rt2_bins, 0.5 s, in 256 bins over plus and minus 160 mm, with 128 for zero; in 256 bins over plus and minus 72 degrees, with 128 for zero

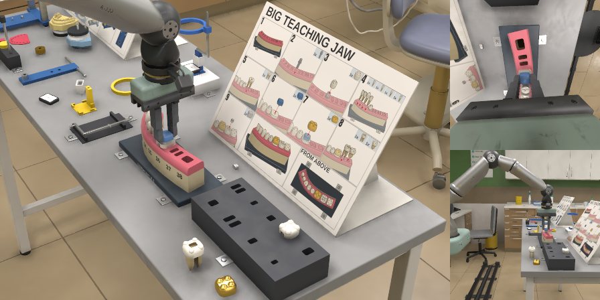R 630 80 99, 0 0 -100, -100 -5 0, 21. Camera 112 -910 809, 46 69 -56, 83 -55 0

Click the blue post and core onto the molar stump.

0 128 128 116 128 128 128 232
